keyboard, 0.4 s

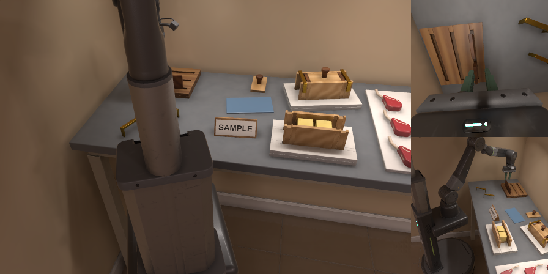R -206 564 1158, 0 100 -1, -22 -1 -97, 24. Base. Camera 704, -3 63 78, 100 4 0

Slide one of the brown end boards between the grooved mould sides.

> a27 f18 w20
